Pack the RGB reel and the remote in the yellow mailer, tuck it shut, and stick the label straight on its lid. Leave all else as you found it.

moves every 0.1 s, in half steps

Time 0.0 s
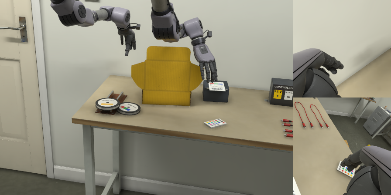C523 R576654673505599514541510410096t515488623i526605624m505606625r484606622l460602603e523589620 L486646733500600500478500402096t515512623i526395624m505394625r484394622l460398603e431583644

hold
R502494500502496502500 L486508499500498500500
R506488502504488506500 L462518496502494502500
R508480502507476512500 L433532488502490504500
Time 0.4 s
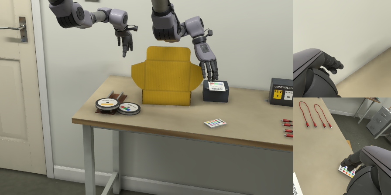C523 R577652674501599516547514413096t515488623i526605624m505606625r484606622l460602603e524589619 L480649732499600501481501402096t515512623i526395624m505394625r484394622l460398603e429584643

R510470503511466517500 L411542479504486504500
R510468501513460519500 L399546470508486506500
R508468498513454519500 L396546462510486509500
R504472494513450519500 L396542454509486511500
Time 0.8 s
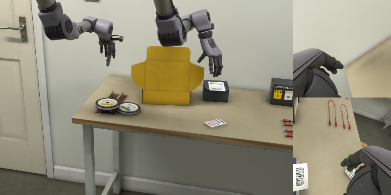C523 R578645674481596522569529433096t515488623i526605624m505606625r484606622l460602603e529592610 L458658725494600506491505401096t515512623i526395624m505394625r484394622l460398603e419594630

R501478490511450517500 L401538448511488511500
R499484488511450515500 L401534442513488513500
R495490484511448515500 L401532436513486515500
R489494483511448515500 L406528433513486515500
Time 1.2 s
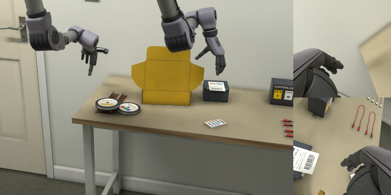C523 R576642671462591519584542467096t515488623i526605624m505606625r484606622l460602603e535594598 L436665713484598514500514401096t515512623i526395624m505394625r484394622l460398603e409600612

R487498481509448515500 L408526431513488515500
R481502481509448515500 L408522429515488517500
R479506479509448513500 L408522425515488517500
R477510475509448511500 L410522421515488515500
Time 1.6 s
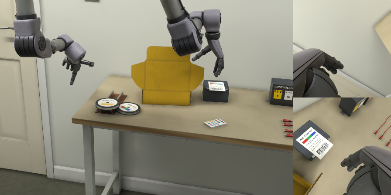C523 R572642666448585507586551505096t515488623i526605624m505606625r484606622l460602603e540593587 L415670697471593523507526404096t515512623i526395624m505394625r484394622l460398603e401601593

R473512474509448511500 L412520421513490515500
R471514472511448513500 L414520419513490515500
R470516470511450511500 L416520419515492515500
R470516466511450511500 L420520418515494513500
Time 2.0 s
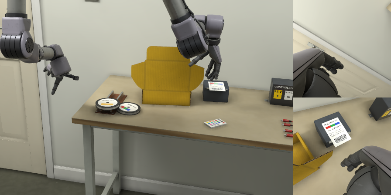C523 R565645659442581491572556541096t515488623i526605624m505606625r484606622l460602603e544592577 L396674679461587531509537408096t515512623i526395624m505394625r484394622l460398603e394597577

R466520464513448511500 L422520418515496511500
R466520462513448511500 L432518420513500511500
R466520462514450509500 L440516425512502509500
R466522460516450509500 L448514427512506505500
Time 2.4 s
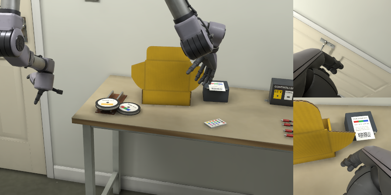C523 R557650650443578476546555570096t515488623i526605624m505606625r484606622l460602603e546589568 L381677662456581539506547412096t515512623i526395624m505394625r484394622l460398603e390592565

R464524456516450509500 L454512427510510503500
R464522454516450509500 L464510428508512500500
R462520454516448509500 L470506430506514498500
R463520452518450509500 L478504431504518496500
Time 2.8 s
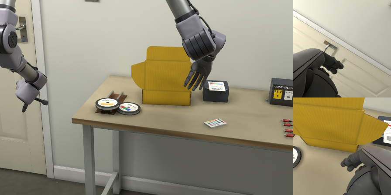C523 R549655639449578464511547588096t515488623i526605624m505606625r484606622l460602603e547588560 L374679647461579548497551414096t515512623i526395624m505394625r484394622l460398603e387587556

R461520450518450509500 L482502427502524494500
R461518450518450509500 L490500423498528492500
R461516452519450511500 L494498420495530490500
R463516450519450511500 L499494414491532487500
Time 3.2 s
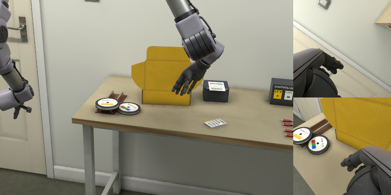C523 R541659628458581458474533591096t515488623i526605624m505606625r484606622l460602603e546586554 L373679630477582553482550415096t515512623i526395624m505394625r484394622l460398603e383580549

R463516448520450509500 L503490408489534485500
R463514450522450509500 L507486402483538483500
R463514450521450511500 L512480398479542483500
R463514450521452511500 L515478405475540485500
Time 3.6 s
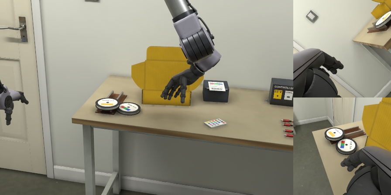C523 R533662617468585458440516578096t515488623i526605624m505606625r484606622l460602603e544586550 L376676607502590543463540416096t515512623i526395624m505394625r484394622l460398603e375570540

R463512448523452511500 L515478413475538485500
R465512448523452511500 L514482431477532487500
R465512448523452511500 L511488455482520491500
R467512448523452513500 L507492478490510495500
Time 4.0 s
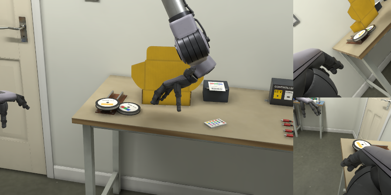C523 R526665606475590463414497552096t515488623i526605624m505606625r484606622l460602603e540586545 L379673593516595527449531420096t515512623i526395624m505394625r484394622l460398603e368561536

R467512444523452513500
R465512444521454513500
R465512442523452513500
R467512442523454513500
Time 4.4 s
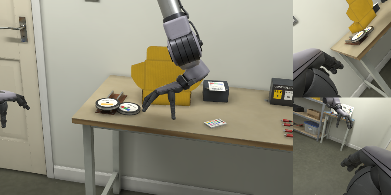C523 R518668593478593471403482517096t515488623i526605624m505606625r484606622l460602603e534587541 L379672593516595526449531420096t515512623i526395624m505394625r484394622l460398603e367560536

R469512442523454513500 L500500500
R469512442523452515500
R469512442523454515500
R471510444521456513500
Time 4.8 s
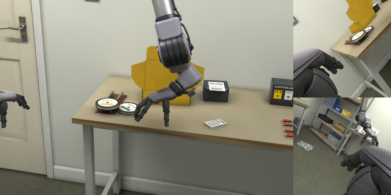C523 R511670581476595480407472479096t515488623i526605624m505606625r484606622l460602603e525587537 L379672593516595526449531420096t515512623i526395624m505394625r484394622l460398603e367560536

R473510448519460513500
R480508461515468511500
R486506471512476507500
R493502486508488502500
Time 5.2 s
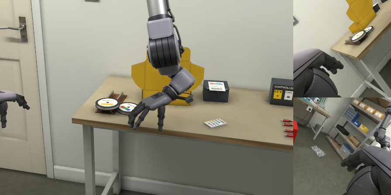C523 R507672573473595485416469456096t515488623i526605624m505606625r484606622l460602603e518587534 L379672593516595526449531420096t515512623i526395624m505394625r484394622l460398603e367560536

R496500496502496502500
hold
hold
hold
B502498500
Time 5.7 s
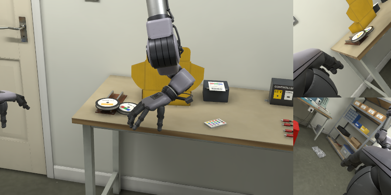C523 R507672573472595485416469455096t515488623i526605624m505606625r484606622l460602603e517587534 L379672593516595526449531420096t515512623i526395624m505394625r484394622l460398603e367560536

B507494500
B514487500
B521481500
B527475500
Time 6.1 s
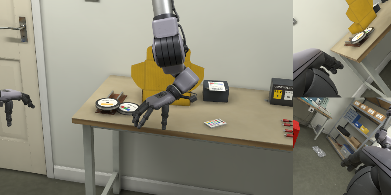C523 R513672577472595485416469455096t515488623i526605624m505606625r484606622l460602603e523587538 L385672597516595526449531420096t515512623i526395624m505394625r484394622l460398603e373560540

B534469500
R504500502 B538465499
B543461499
B546458500
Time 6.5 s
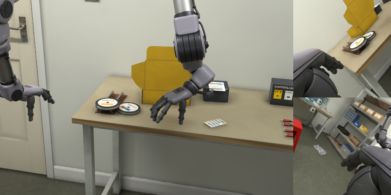C523 R531672589472595485416469455096t515488623i526605624m505606625r484606622l460602603e541587550 L403672610516595526449531420096t515512623i526395624m505394625r484394622l460398603e391560553

B549456500
B550454500
B551453499
B551454499
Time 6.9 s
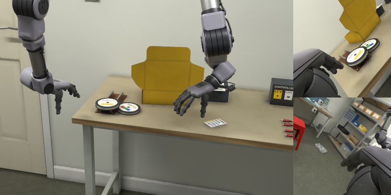C523 R555672606472595485416469455096t515488623i526605624m505606625r484606622l460602603e565587567 L428672627516595526449531420096t515512623i526395624m505394625r484394622l460398603e415560570

B550455500
B547457500
B544460500
B538465499
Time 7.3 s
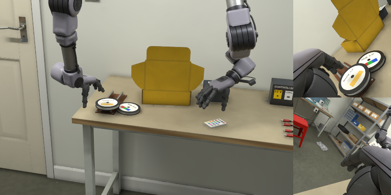C523 R579672622473595485416469455096t515488623i526605624m505606625r484606622l460602603e589587583 L452672643517595526449531420096t515512623i526395624m505394625r484394622l460398603e438560586

B533470499
B528475500
B523479500
L498500500 B516485500
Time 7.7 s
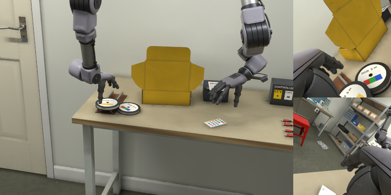C523 R593672632472595485416469455096t515488623i526605624m505606625r484606622l460602603e603587593 L466672653517595526448531420096t515512623i526395624m505394625r484394622l460398603e453560596

B509492500
hold
hold
hold
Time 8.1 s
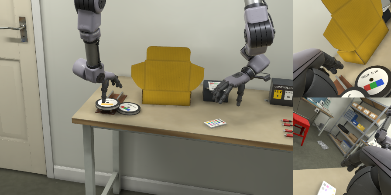C523 R595672634472595485416469456096t515488623i526605624m505606625r484606622l460602603e605587595 L468672655516595526448531420096t515512623i526395624m505394625r484394622l460398603e455560598

hold
hold
Li500499500
Lt500506498i501493497m500496498r500499499
Lt500515493i502483491m500489494r499492496l499496498
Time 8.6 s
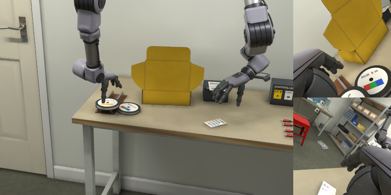C523 R595672634472595485416469455096t515488623i526605624m505606625r484606622l460602603e605587595 L468672655516595526448531420096t515513623i526394624m505393625r484394621l460398603e455560598

Lt500520488i503477483m500481487r499487492l498491494
Lt500519487i502480483m500481485r498481486l496484487
Li501489488r498482485l496480481
Lt500506494i501494493m500491492
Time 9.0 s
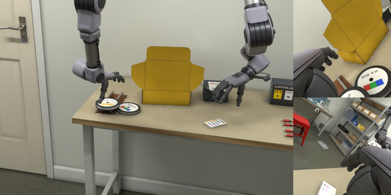C523 R595672634472595485416469455096t515488623i526605624m505606625r484606622l460602603e605587595 L468672655516595526448531420096t515536609i529370607m505372609r482374608l457382590e455560598

Lr499493494
Li500499499l499497496
R498502500500500498500 L504508502498500500500t500498501i500503503m500503503r500503503l501504505
R490510497504500492500 L518524507496504498500t500494504i499506506m500508507r501508507l502507509
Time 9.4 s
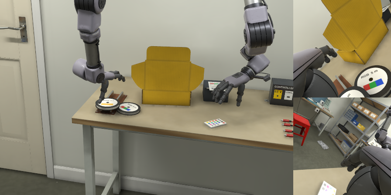C523 R595672634473595485416469455096t515488623i526605624m505606625r484606622l460602603e605587595 L468673655517595525448530420096t515537607i529368605m505368606r481368603l455376584e455561598

R482518495509500486500 L535538512490506499500t500493507i499509508m500510509r501510509l502510511
R474526493511500481500 L557544511480508503500t500490509i499510509m500511509r501511509l501505505
R470530492511498477500 L571540512471506508500t500494506i499510508m500505504r501505504l501504504
R468530492513498475500 L563522517473500519500t500496503i499505504m500505504r501505504l501503503
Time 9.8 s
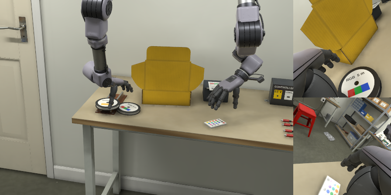C523 R591677633486599492413484453096t515488623i526605624m505606625r484606622l460602603e593587592 L479682657515598512444518419096t515527616i528380616m505380617r482380613l457385594e462568601

R468526492513498477500 L545506522479496525500t500498500i500504502
R476520493509500482500 L527498518485494519500t500498500
R486512497505500488500 L515496513493496512500r500501500
hold
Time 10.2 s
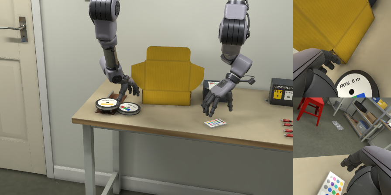C523 R586682632499600499412499452096t515488623i526605624m505606625r484606622l460602603e580585591 L486683660500600500445500416096t515524618i527384617m505382619r483383615l458388596e468568599

R498500498 Lt500498501i500503501m500502500
L500500500500500500500t499500500i500500501m500501500
Li500499500
Lm500499500
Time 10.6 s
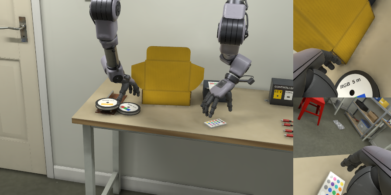C523 R586682632500600500412500452096t515488623i526605624m505606625r484606622l460602603e580585591 L486682660500600500446500416096t515523618i527384618m505383619r483383615l458388596e468568599

R498506498 L502506502
R490520495 L504520508t501500500
R484530493 L505530514
R484534493 L505532514
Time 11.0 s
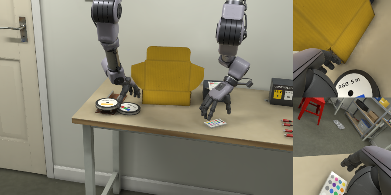C523 R584686630500600499412500452096t515488623i526605624m505606625r484606622l460602603e579585592 L487686662500600500446500416096t515523618i527384618m505383619r483383615l458388596e469571602

R490530495 L504530506
R496526498 L502528502
R498524500t500502501i500498501m500497500r500497500l500498501 L500524502t500498500i500503502m500503502r500502502l501503502
R500520500t500506501i499494501m500494500r501494500l501496502 L500520500t500494502i499506504m500506504r501505504l501506504
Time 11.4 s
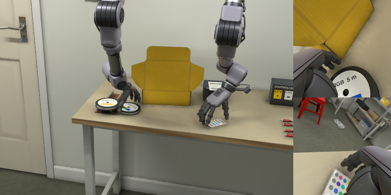C523 R583692630500600499412500452096t515488623i526605625m505606625r484605622l460601603e578587596 L487692663500600500446500416096t515523618i527384618m505383619r483383615l458389597e471576605

R500516500t500509501i499491501m500491500r501491500l501494503 L500516500t500492505i499509506m500509506r501509505l502508506
Rt500510501i499490500m500490500r501490500l501494503 L500510500t500490505i499510505m500511504r501510505l502508505
R500502500t500506500i499491500m500489500r501490500l501494503 Lt500499501m500511502r501511503l502508505
Rt499500500i500501500m500495500r500495500l501493503 Lt500510495i500502501m500506502r500504501l501503502
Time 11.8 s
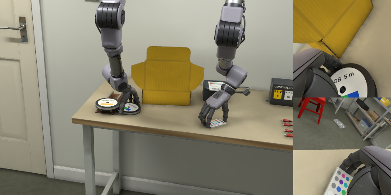C523 R583694630499600499412499452084t515497624i525594625m505596625r485594622l462594607e579588597 L487694663500600500446500416096t515519620i526392623m505392624r484395621l461399604e472577607

R502502502m500495500r500501500l501497501 Lm500504501r500503500
Rt500501500m500495500l501497501 Lr500503500l500501501
Lm500503501
Rt500508501i500497500m500498500r500499500l500501500 Ll500502501
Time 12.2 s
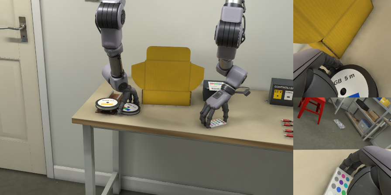C523 R583694630499600499412499452084t515496624i525596626m505595625r485595622l463587610e579588597 L487694664500600501445501416096t515528616i526393624m505393625r484400622l461402605e472577607

Rt500516502i499492501m500496501r500498500 Ll500499500
Rt501523501i499489501m500493500r500497500
R500502500t501521501m500492500r500496500 Ll500501500
Ri499489501m500490500 Lm500504501
hold
